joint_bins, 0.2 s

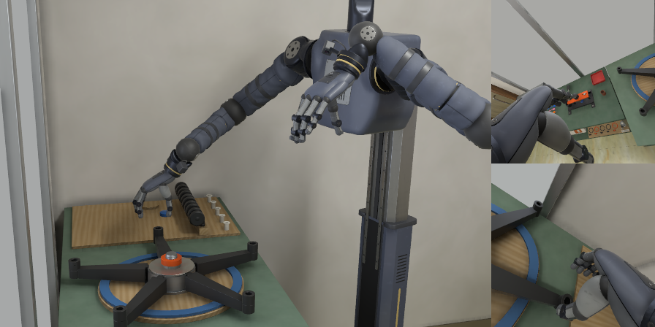R joints 28 47 -52 94 16 -65 72, 546 -319 137, -1 0 -100, 91 -42 0, 69, tips 15 5 125, 21 88 126, 4 89 126, -13 89 121, -28 90 109. L joints 43 72 -13 130 72 -96 42, 440 330 509, 0 0 -100, -100 0 0, 96, tips 15 12 123, 21 -106 124, 4 -106 125, -13 -107 122, -28 -104 102. Torso joints 901. Base. Camera 1241 1353 796, -50 -82 -27, -86 52 2

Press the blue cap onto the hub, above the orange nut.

115 157 134 133 141 150 125 181 128 128 128 128 128 128 128 128 128 128 128 128 128 128 128 130 128 128 127 129 127 127 255 128 128 128 128 128 128 128 128 128 128 128 128 128 128 128 126 128 128 128
